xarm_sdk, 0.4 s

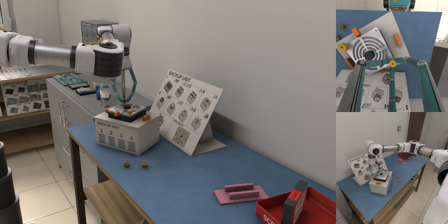R 566 -72 998, 0 0 -100, 47 88 0, 15, tips 0 -12 198, 14 8 198, -12 8 199. Base. Camera -37 -1368 1463, 51 79 -35, 84 -54 1
arm.set_servo_cartesian([566.1, -71.7, 997.6, 179.9, 0.1, 151.8])
arm.set_gripper_position(74)
arm.move_thumb(0.0, -12.0, 198.1)
arm.move_index(13.6, 8.1, 198.2)
arm.move_middle(-11.6, 8.1, 198.6)
base.move(0.0, 0.0, 0.0)

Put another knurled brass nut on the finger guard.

arm.set_servo_cartesian([563.9, -70.2, 996.4, 180.2, -0.3, 86.3])
arm.set_gripper_position(3)
arm.move_thumb(1.0, -1.2, 195.0)
arm.move_index(-5.9, -0.8, 190.3)
arm.move_middle(5.8, -0.7, 191.6)
